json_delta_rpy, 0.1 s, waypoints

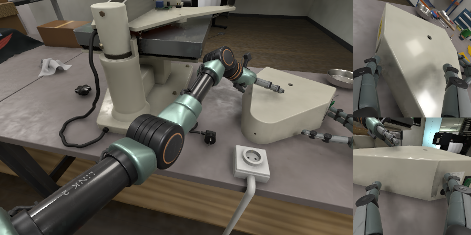R 652 -349 54, 71 68 -17, 70 -70 12, 126, tips 0 -75 145, 12 74 147, -12 74 147. L 755 -158 94, 42 -71 -57, -62 -68 40, 126, tips 0 75 146, 12 -74 147, -12 -74 147. Camera 136 17 444, 73 17 -66, 22 -97 0

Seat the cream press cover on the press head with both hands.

{"right": {"position": {"x": 6.4, "y": 19.7, "z": 0.1}, "rotation": {"roll": 0.5, "pitch": 0.0, "yaw": 0.0}, "thumb": {"thumb_x": 0.0, "thumb_y": 0.3, "thumb_z": 0.2}, "index": {"index_x": 0.0, "index_y": 0.1, "index_z": -0.1}, "middle": {"middle_x": 0.0, "middle_y": -0.4, "middle_z": 0.7}}, "left": {"position": {"x": -0.2, "y": -2.0, "z": 0.4}, "rotation": {"roll": 0.3, "pitch": 0.2, "yaw": -0.1}, "thumb": {"thumb_x": 0.0, "thumb_y": -0.1, "thumb_z": 0.1}, "index": {"index_x": 0.0, "index_y": -0.5, "index_z": 0.1}, "middle": {"middle_x": 0.0, "middle_y": -0.5, "middle_z": 0.1}}}
